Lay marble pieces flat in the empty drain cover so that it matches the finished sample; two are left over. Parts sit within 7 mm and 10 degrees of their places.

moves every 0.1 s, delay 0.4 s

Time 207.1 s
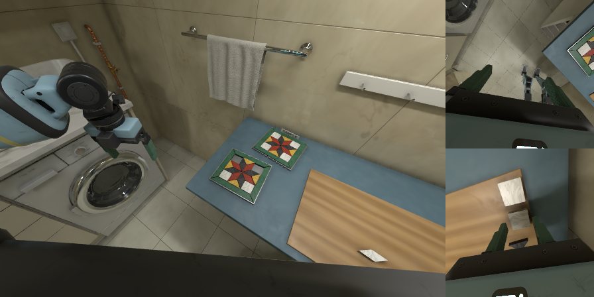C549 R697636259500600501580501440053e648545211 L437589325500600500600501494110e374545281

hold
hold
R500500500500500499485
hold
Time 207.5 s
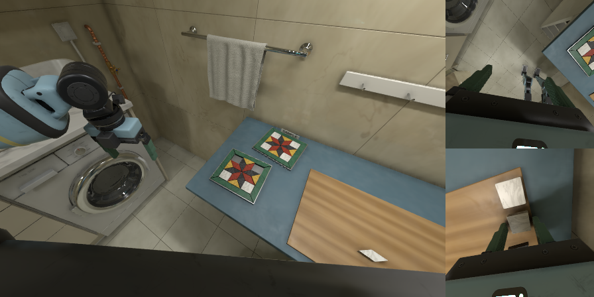C549 R697639259500600501580501440053e648546212 L437589325500600500600500494110e374545281

hold
hold
R500496500
R500489500500500500494
R495482503500498500500
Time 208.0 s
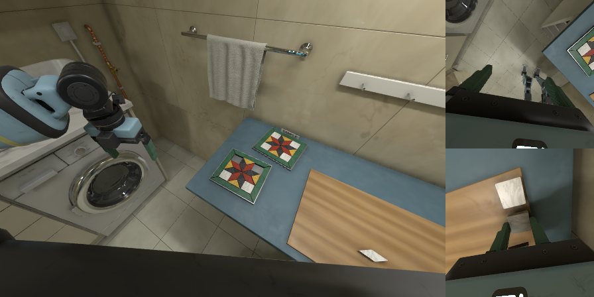C549 R697639259501600501580500440042e648546212 L437589325500600500600501494110e374545281

R487478507500496500500
R475482514500493501500
R464491521500489501500
R457498525500487500500
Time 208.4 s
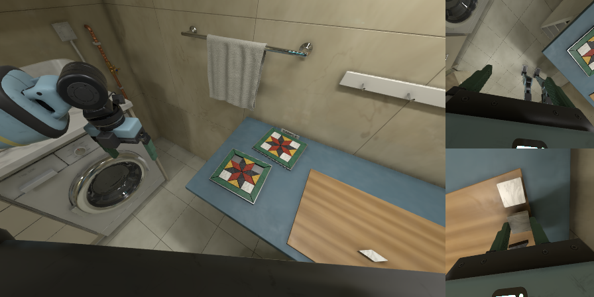C549 R695633260501600501581500442042e647544209 L437589325499600500600501494110e374545281

R455501526500486500500
R455501525500486501500
R455500526500486501500
R455500525500486500500
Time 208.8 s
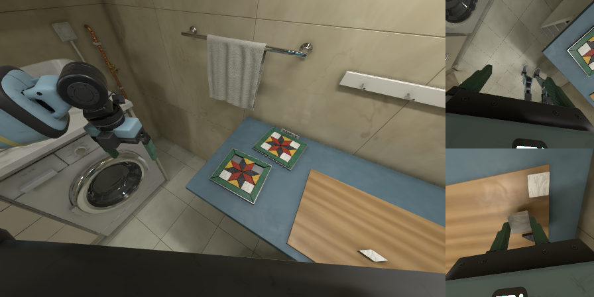C549 R681629268501600501589500454042e647542206 L437589325499600500600501494110e374545281

R455500526500486500500
R455500526500486501500
R455500526500486501500
R455500525500487500500
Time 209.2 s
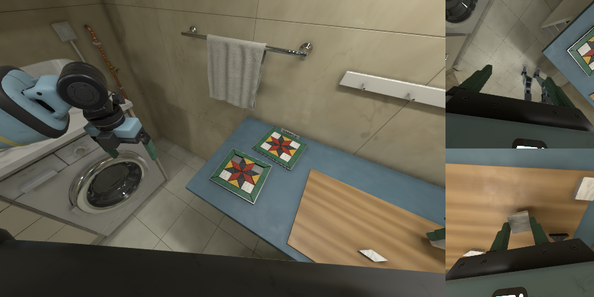C549 R661630279500600501597500474042e648543209 L437589325499600500600501494110e374545281

R455500525500487500500
R455500525500486500500
R455500526500486500500e498506533
R455500526500486500500e495506537
